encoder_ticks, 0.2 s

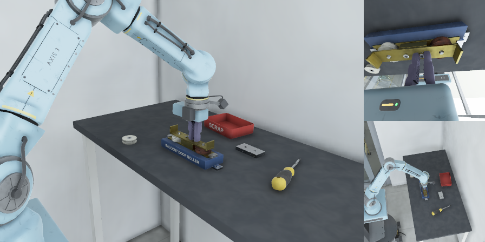R joints -30 39 -36 97 10 63 140, 585 58 63, -1 1 -100, 10 -99 -1, 10. Torso joints 432. Base. Camera 9 -577 412, 60 73 -33, 77 -63 1
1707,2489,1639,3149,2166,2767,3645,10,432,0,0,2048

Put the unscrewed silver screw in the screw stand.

1769,2468,1737,3146,2103,2740,3412,0,433,0,0,2048
